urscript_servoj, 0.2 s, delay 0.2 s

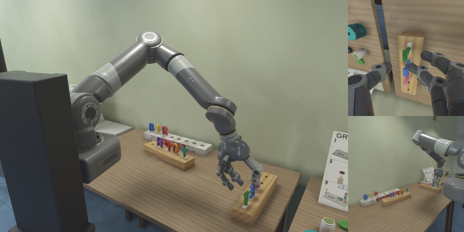R joints 8 62 -68 119 -72 -56 -10, 320 -488 155, 14 -30 -94, 24 93 -26, 33, tips 0 -43 176, 30 39 178, 0 13 178, -30 38 178. Torso joints 853. Camera -528 -602 680, 86 39 -32, 41 -91 -2
servoj([0.1313, 1.0738, -1.1888, 2.0819, -1.2636, -0.9805, -0.1817])
rq_move(200)
set_thumb([0.000, -0.043, 0.176])
set_index([0.030, 0.039, 0.178])
set_middle([0.000, 0.013, 0.178])
set_ring([-0.030, 0.038, 0.178])
set_torso([0.853])

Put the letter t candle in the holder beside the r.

servoj([0.1384, 1.0857, -1.1652, 2.0874, -1.2265, -0.9631, -0.2061])
set_ring([-0.030, 0.039, 0.178])
